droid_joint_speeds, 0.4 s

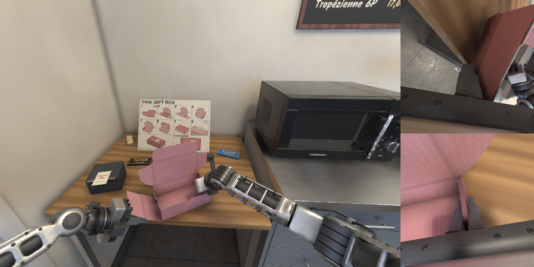R joints 43 26 -52 78 27 -52 31, 625 -145 25, 67 16 -72, 22 -98 -1, 6. L joints 47 42 -67 88 92 -36 46, 512 77 32, 32 -72 -61, 24 -57 79, 0. Torso joints 419. Base. Camera 129 -21 522, 87 -21 -45, -23 -97 0

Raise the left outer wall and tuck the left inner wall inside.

[0.00, 0.00, 0.00, 0.00, 0.00, 0.00, 0.00, 1.00, 0.27, -0.29, 0.05, -0.37, 0.25, -0.52, -0.39, 0.66, 0.000, 0.000, 0.000, 0.000]
